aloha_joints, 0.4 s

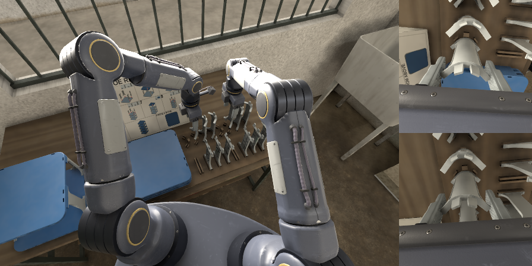R joints -27 74 -18 50 -2 65 77, 615 6 165, 0 0 -100, -83 -56 0, 67. L joints 4 49 14 92 -41 51 -21, 515 156 167, 0 0 -100, -83 -56 0, 67. Torso joints 574. Base. Camera 43 17 834, 53 12 -84, 22 -98 0
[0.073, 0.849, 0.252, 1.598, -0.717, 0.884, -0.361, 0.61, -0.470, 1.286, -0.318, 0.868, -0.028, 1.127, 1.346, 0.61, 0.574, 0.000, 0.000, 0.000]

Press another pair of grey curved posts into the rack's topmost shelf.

[0.038, 0.679, 0.315, 1.537, -0.603, 1.111, -0.415, 0.52, -0.515, 1.159, -0.325, 0.794, -0.034, 1.338, 1.345, 0.52, 0.574, 0.000, 0.000, -0.001]
